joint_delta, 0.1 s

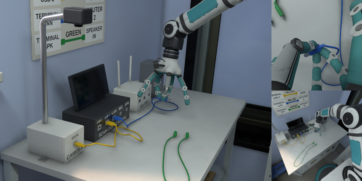R joints 9 36 90 16 56 41, 645 -31 949, 1 23 -97, 52 -83 -19, 10, tips 0 -13 147, 90 -29 145, 8 11 146, -7 10 146, -89 -29 145. Torso joints 669. Camera 128 1145 1376, 45 -84 -30, -87 -49 5

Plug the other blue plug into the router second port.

R503530448528525321490t500508496i500500500m498494497r501493497l499500500
